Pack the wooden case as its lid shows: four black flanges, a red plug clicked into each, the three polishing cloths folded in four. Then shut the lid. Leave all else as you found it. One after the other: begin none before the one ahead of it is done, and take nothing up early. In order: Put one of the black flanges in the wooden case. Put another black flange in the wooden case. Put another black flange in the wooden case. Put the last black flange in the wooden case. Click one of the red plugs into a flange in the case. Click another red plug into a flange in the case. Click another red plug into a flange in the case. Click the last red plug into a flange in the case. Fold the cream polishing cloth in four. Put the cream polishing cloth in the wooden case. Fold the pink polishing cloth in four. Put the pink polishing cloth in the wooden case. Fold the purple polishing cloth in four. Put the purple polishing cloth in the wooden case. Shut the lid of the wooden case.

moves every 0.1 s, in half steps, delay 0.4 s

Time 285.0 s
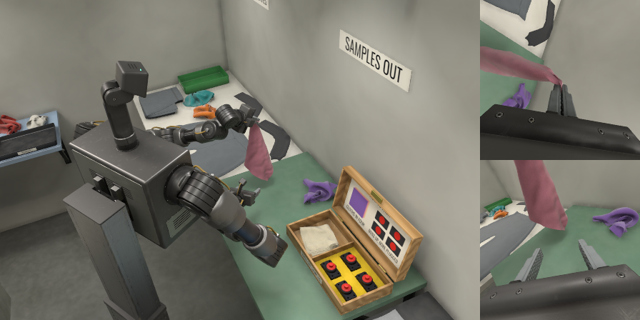C538 R483811598537537585592500460070e497784490 L496751637552556565554420525002e401753616

L498500500510512514500
L500500500507508509500
hold
hold
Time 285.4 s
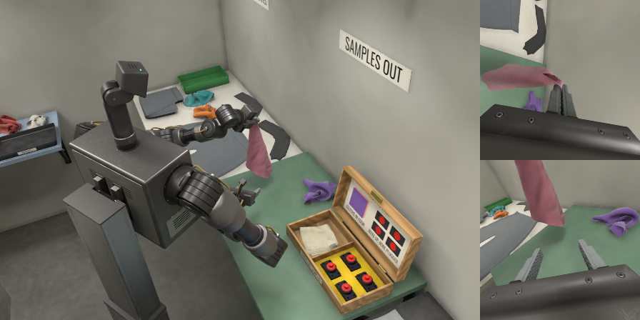C538 R483811598537537585592500460070e497784490 L496751637552555565569428507002e400753616

hold
hold
hold
hold
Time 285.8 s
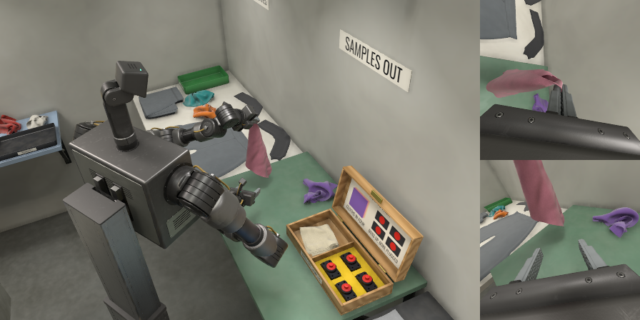C538 R483811598537537585592500460070e497784490 L496751637552556565573432500002e400754616

hold
hold
hold
L498500500503502505500
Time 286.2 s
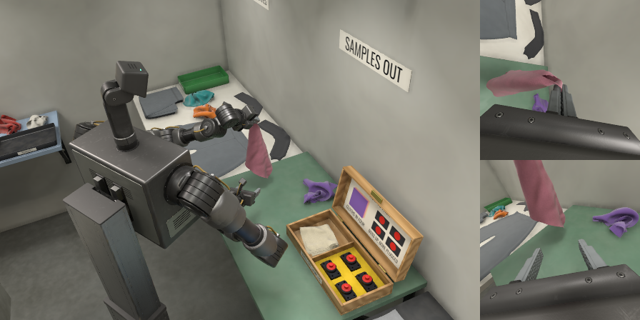C538 R483811598537537585592500460070e497784490 L496751637552556565573432501002e400754616

L498500500505504507500
L500500500509510510500
L500500500510514514500
L500500500515518521500
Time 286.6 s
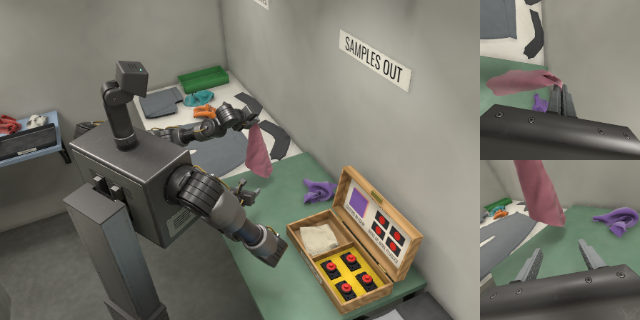C538 R483811598537537585592500460070e497784490 L496751637551556565574432500002e400754616

L500498500516520523500
L500500498518520523500
L500500498518520523500
L500500500518522525500
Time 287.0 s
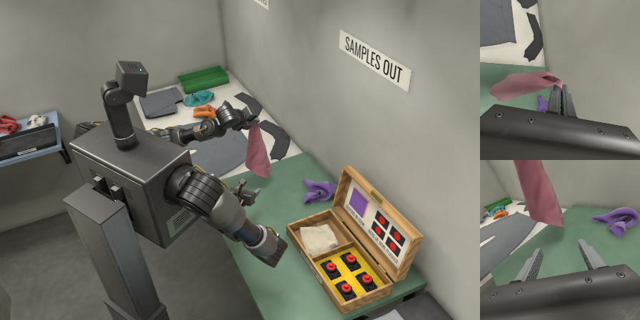C538 R483811598537537585592500460070e497784490 L496751637552556565578439491002e400754615

L500498502518522525500
L500500500518522525500
L500500498518520525500
L498500498518520525500
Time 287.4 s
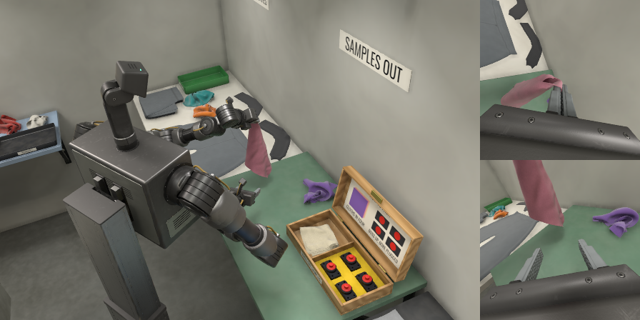C538 R483811598537537585592500460070e497784490 L496751637551556565585455472002e400755615

L500498500518522523500
L500500500518522523500
L500500500518522525500
L498498500518520525500
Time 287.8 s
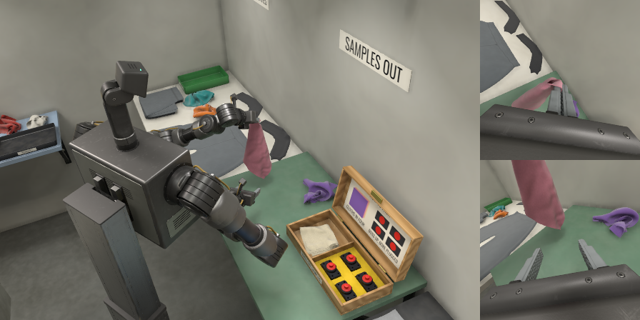C538 R483811598537537585592500460070e497784490 L496751637551557564585478452002e400755614

L500500500516520525500
L500500500518522523500
L500500500518522523500
L498498500517518521500
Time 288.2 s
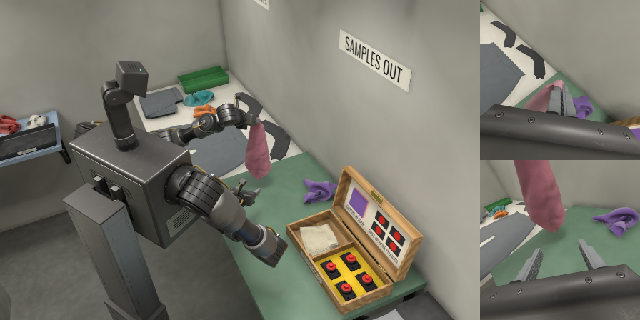C538 R483811598537537585592500460070e497784490 L496751637551558564579497439002e401756613

L498498500513514518500
L500500500508510513500
L500500500505508509500
hold
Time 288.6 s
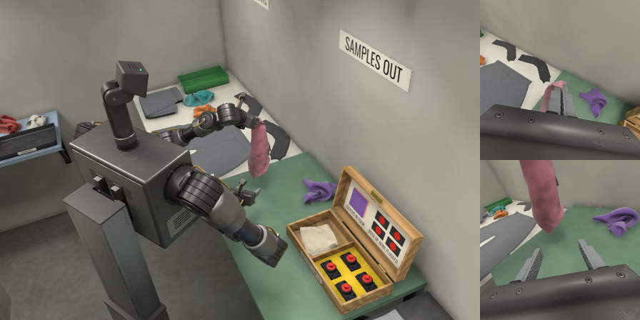C538 R483811598537537585592500460070e497784490 L496751637551558564568518429002e401756613

hold
L500500500502500500500
hold
hold
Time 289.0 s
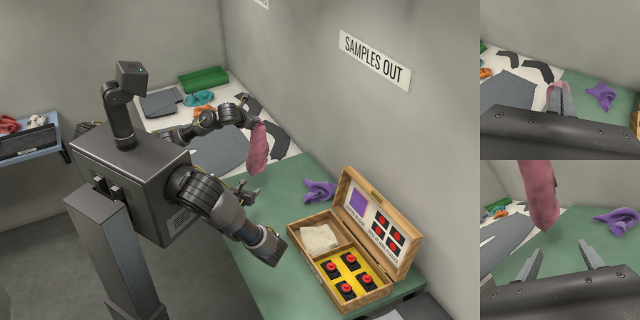C538 R483811598537537585592500460070e497784490 L496751637550559563561528426002e402756612

hold
hold
hold
hold
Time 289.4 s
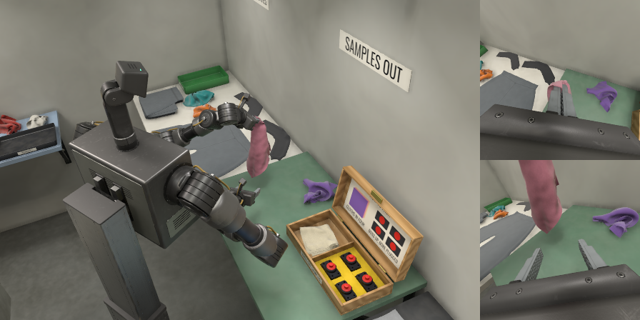C538 R483811598537537585592500460070e497784490 L496751637550559564561528426002e402756613

hold
hold
hold
hold
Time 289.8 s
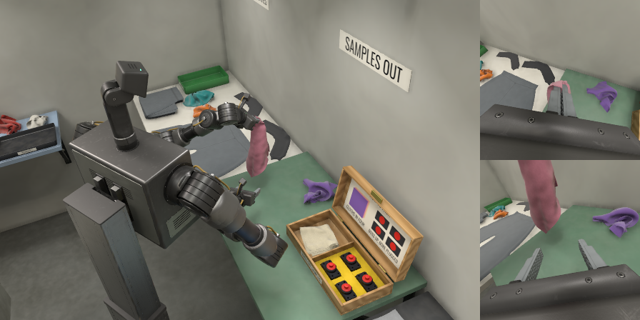C538 R483811598537537585592500460070e497784490 L496751637550559564561528426002e402756613

hold
hold
hold
hold
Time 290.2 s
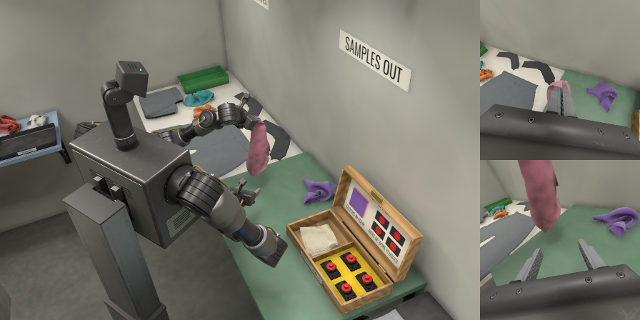C538 R483811598537537585592500460070e497784490 L496751637550559564561528426002e402756613

hold
hold
hold
hold
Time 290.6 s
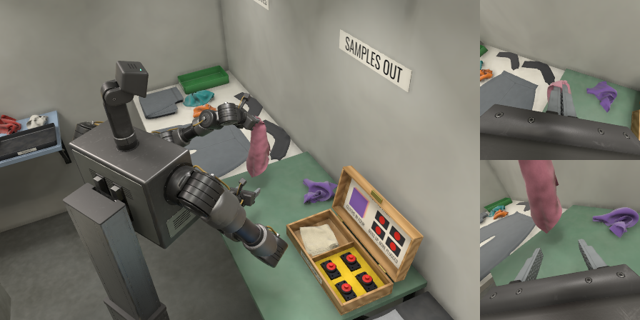C538 R483811598537537585592500460070e497784490 L496751637550559564561528426002e402756613

hold
hold
hold
hold
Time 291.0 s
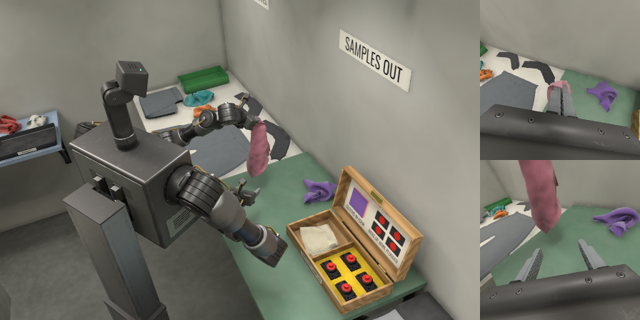C538 R483811598537537585592500460070e497784490 L496751637550559564561528426002e402756613

hold
L500500500502504502500
L498500498503506505500
L498502498507512507500
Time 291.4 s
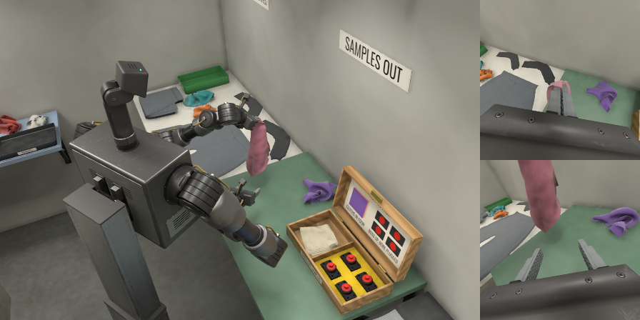C538 R483811598537537585592500460070e497784490 L496751637550559564561528426002e402756613

L498502498511518510500
L496504497512524514500
L497506495513528516500
L497506495515530517500
L497506495517530517500
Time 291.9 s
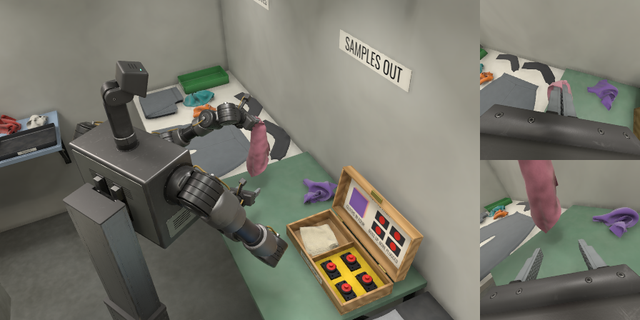C538 R483811598537537585592500460070e497784490 L496751637551559563555533424002e401757612

L497506495517528519500
L497508495515528519500
L497506495515528517500
L497508495515528517500
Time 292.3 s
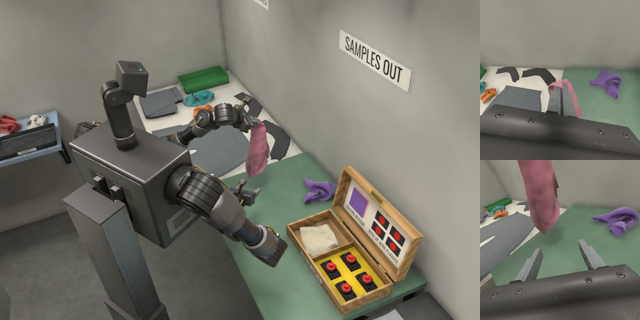C538 R483811598537537585592500460070e497784490 L495752636557559558535546419002e400762608

L497506495517530517500
L497508495515530519500
L497506495515528519500
L497506495515528519500
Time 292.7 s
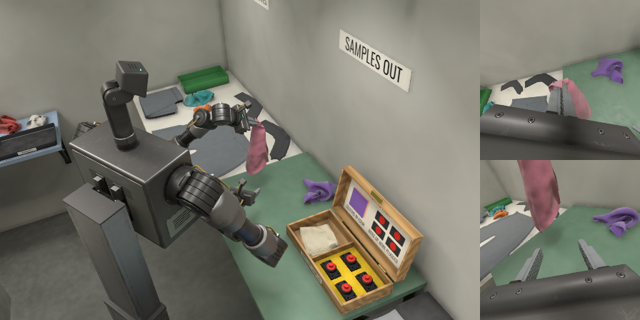C538 R483811598537537585592500460070e497784490 L494753635561560553512559420002e400765604

L495506495517530517500
L495508495515528517500
L495508495513524516500
L496504497512522514500
